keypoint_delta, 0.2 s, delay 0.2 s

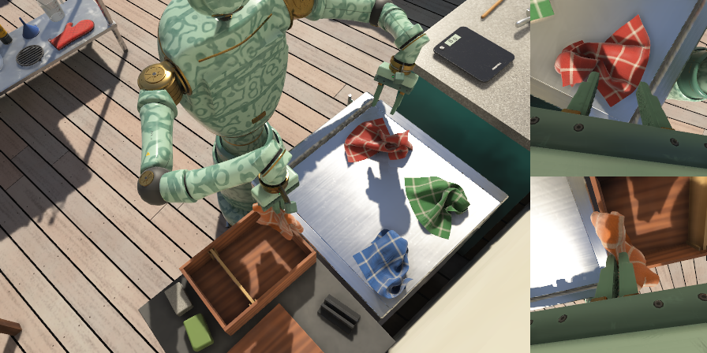R -66 967 440, 0 100 -8, -78 -5 -63, 4. L 260 1033 794, -27 90 -35, -84 -4 54, 50. Base. Camera 1177, -9 87 48, 99 10 0

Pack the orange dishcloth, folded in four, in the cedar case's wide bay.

R543503554511499501518501506 L512510492482489500470488484 B500500500
